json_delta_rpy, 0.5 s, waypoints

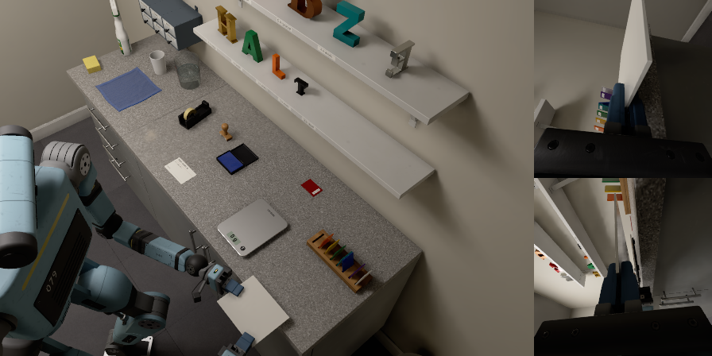R 626 -47 29, 46 89 0, 0 0 -100, 2. L 572 107 29, 89 -45 0, 0 0 -100, 2. Camera 741 -524 1417, -7 63 -78, 99 11 0

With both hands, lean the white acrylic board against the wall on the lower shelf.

{"right": {"position": {"x": 12.4, "y": 139.6, "z": 116.8}, "rotation": {"roll": -0.9, "pitch": 0.9, "yaw": -2.2}, "grip": 0.00}, "left": {"position": {"x": 19.0, "y": 141.7, "z": 113.8}, "rotation": {"roll": -0.7, "pitch": 1.1, "yaw": -2.5}, "grip": 0.00}}
